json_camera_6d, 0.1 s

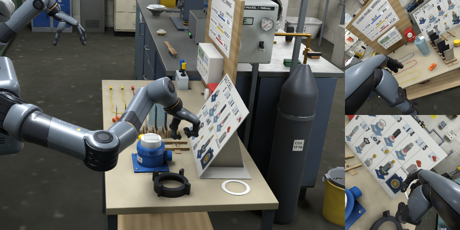R 42 84 1684, -8 92 38, 93 -7 36, 14, tips 17 25 108, 26 67 109, 6 44 75, -13 40 67. L -434 -308 2039, -6 92 40, -93 9 -36, 96, tips 17 13 122, 29 -106 123, 6 -107 125, -18 -107 121. Camera 1744, 6 -92 -39
{"right": {"position": [0.042, 0.084, 1.684], "rotation": [-0.361, -0.379, 0.852, 0.929, -0.067, 0.364], "gripper": 0.014, "thumb": [0.017, 0.025, 0.108], "index": [0.026, 0.067, 0.109], "middle": [0.006, 0.044, 0.075], "ring": [-0.013, 0.040, 0.067]}, "left": {"position": [-0.434, -0.308, 2.039], "rotation": [0.368, 0.389, -0.845, -0.928, 0.094, -0.361], "gripper": 0.096, "thumb": [0.017, 0.013, 0.122], "index": [0.029, -0.106, 0.123], "middle": [0.006, -0.107, 0.125], "ring": [-0.018, -0.107, 0.121]}}

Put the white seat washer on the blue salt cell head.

{"right": {"position": [0.101, 0.112, 1.665], "rotation": [-0.361, -0.379, 0.852, 0.930, -0.075, 0.360], "gripper": 0.014, "thumb": [0.017, 0.026, 0.108], "index": [0.025, 0.067, 0.109], "middle": [0.006, 0.044, 0.075], "ring": [-0.013, 0.040, 0.067]}, "left": {"position": [-0.435, -0.308, 2.040], "rotation": [0.367, 0.388, -0.845, -0.928, 0.093, -0.360], "gripper": 0.096, "thumb": [0.017, 0.013, 0.122], "index": [0.029, -0.106, 0.123], "middle": [0.006, -0.107, 0.125], "ring": [-0.018, -0.107, 0.121]}}
